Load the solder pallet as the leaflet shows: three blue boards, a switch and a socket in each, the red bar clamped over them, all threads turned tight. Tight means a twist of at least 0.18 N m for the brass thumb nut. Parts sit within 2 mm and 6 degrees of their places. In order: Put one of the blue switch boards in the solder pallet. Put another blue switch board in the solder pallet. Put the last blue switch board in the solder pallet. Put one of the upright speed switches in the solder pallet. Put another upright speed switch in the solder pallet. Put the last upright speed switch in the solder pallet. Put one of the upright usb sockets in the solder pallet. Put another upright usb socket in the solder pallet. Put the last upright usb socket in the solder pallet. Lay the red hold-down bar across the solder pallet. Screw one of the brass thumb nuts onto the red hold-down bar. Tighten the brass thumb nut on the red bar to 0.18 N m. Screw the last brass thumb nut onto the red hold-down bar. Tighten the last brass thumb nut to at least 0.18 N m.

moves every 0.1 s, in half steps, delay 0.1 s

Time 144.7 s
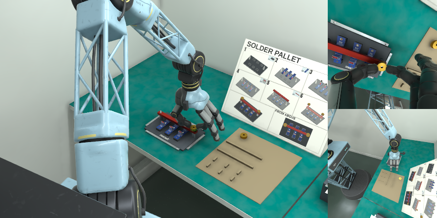C538 R511743539504600498590495456018t500478659i530595676m500519661r470594676e458590479

R500500500500550498500
R500500500500548500500
R500500498500548500500
R500500498500548500500
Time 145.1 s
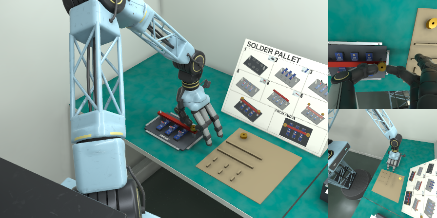C538 R511743539503600496569495428017t500478658i530595676m500518660r470594676e453593481

R500500498500548500500
R500500500500548498500
R500500500500550498500
R500500500498544500500
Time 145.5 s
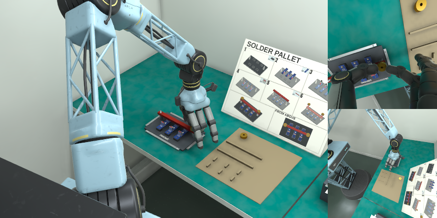C538 R510743538502600496542495409017t500478659i530595676m500518661r470594676e449595482

R500500500500532500500
R500500500500500500500
hold
hold
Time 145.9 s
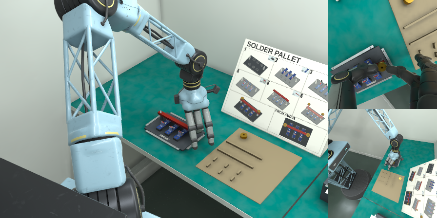C538 R511743538502600495530495405018t500478659i530595676m500519661r470594676e447597483

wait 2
Rm500481489
Rt500506497m500490495
Rt500499500m500499500
Rm500501500
Rt500499500
Rt500498500m500502500
Rt500497500i500510495m500504500r500510495
Rt500496500i500517491m500505500r500519489
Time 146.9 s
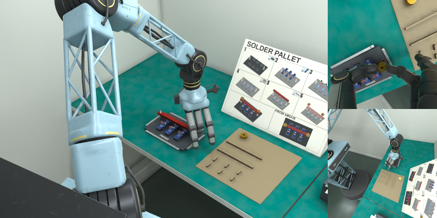C538 R510743538502600495531495405022t500476658i530597675m500521661r470596675e447597483

Ri500517490r500520488
Ri500516489m500502499r500519488
Ri500513491r500513491
Ri500509493r500508494
